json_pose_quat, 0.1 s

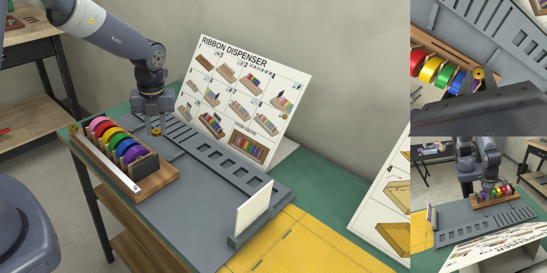R 512 42 115, 1 -1 -100, 76 -65 1, 25. Base. Camera 121 -549 637, 55 56 -61, 72 -70 1
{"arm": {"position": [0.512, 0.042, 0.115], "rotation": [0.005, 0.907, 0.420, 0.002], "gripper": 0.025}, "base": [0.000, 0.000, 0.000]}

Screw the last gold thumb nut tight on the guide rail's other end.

{"arm": {"position": [0.484, 0.025, 0.124], "rotation": [0.005, 0.796, 0.605, -0.003], "gripper": 0.017}}
